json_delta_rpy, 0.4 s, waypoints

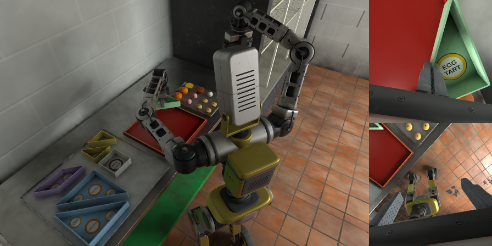R 363 -176 432, 0 0 -100, 0 -100 0, 110. L 585 126 82, 1 0 -100, 98 -22 1, 3. Base. Camera -485 455 1031, 65 -28 -70, -41 -91 -1

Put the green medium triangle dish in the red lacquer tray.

{"right": {"position": {"x": -0.2, "y": -0.1, "z": 0.1}}, "left": {"position": {"x": -0.1, "y": -0.2, "z": -23.5}, "rotation": {"roll": 0.0, "pitch": -0.1, "yaw": -0.1}, "grip": 0.00}, "base": {"forward": 0.0, "left": 0.1, "turn_left": 0.0}}
